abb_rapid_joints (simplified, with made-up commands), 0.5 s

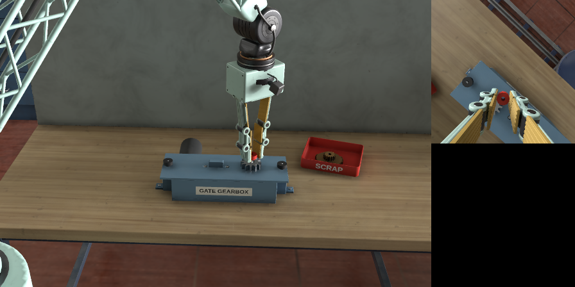R joints 50 35 105 -1 40 -84, 508 -568 154, -1 0 -100, -57 82 0, 25. Torso joints 150. Base. Camera -731 -521 884, 87 3 -50, 4 -100 1
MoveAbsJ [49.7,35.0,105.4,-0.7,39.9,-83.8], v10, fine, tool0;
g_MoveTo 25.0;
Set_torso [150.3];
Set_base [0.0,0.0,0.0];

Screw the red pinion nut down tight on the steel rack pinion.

MoveAbsJ [47.4,37.4,102.0,-0.4,40.7,-87.3], v100, fine, tool0;
g_MoveTo 21.5;
Set_base [0.1,0.1,0.0];
